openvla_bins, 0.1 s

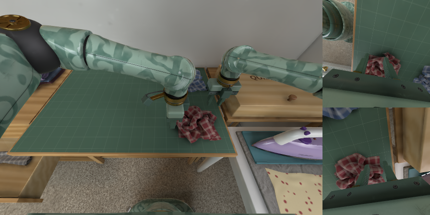R 237 -21 540, -1 62 78, 100 0 1, 38. L 41 47 454, 0 62 78, 1 -78 62, 41. Base. Head 0 52. Camera 1281, 0 -62 -78

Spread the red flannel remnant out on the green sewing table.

124 126 129 128 128 128 89 128 128 128 128 128 128 94 128 128 126 128 128
